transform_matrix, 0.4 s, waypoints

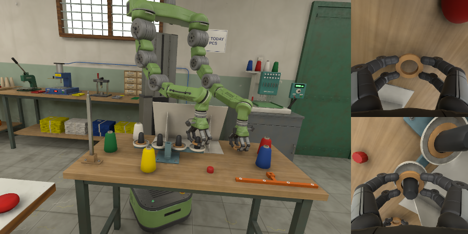R 500 -36 76, 0 0 -100, -99 -14 0, 39, tips 19 -27 131, 18 28 130, -18 29 130, -18 -27 130. L 535 234 15, 0 0 -100, 98 -21 0, 40, tips 18 28 131, 18 -28 130, -18 -28 131, -18 27 131. Base. Camera 1230 -596 452, -84 48 -25, 48 88 6
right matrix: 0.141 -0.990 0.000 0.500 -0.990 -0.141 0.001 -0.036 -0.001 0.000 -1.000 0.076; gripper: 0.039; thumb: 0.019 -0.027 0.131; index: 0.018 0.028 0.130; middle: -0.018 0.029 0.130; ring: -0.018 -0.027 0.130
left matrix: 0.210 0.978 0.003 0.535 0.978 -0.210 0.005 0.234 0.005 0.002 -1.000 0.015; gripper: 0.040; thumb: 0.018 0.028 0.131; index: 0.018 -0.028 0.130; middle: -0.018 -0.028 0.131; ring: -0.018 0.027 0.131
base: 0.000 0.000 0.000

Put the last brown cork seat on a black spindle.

right matrix: 0.141 -0.990 0.003 0.500 -0.990 -0.141 0.001 -0.037 -0.001 -0.003 -1.000 0.060; gripper: 0.024; thumb: 0.019 -0.020 0.128; index: 0.018 0.020 0.127; middle: -0.018 0.021 0.129; ring: -0.018 -0.020 0.127
left matrix: 0.210 0.978 0.003 0.535 0.978 -0.210 0.005 0.234 0.006 0.001 -1.000 0.015; gripper: 0.025; thumb: 0.018 0.023 0.129; index: 0.018 -0.022 0.128; middle: -0.018 -0.022 0.129; ring: -0.018 0.022 0.129
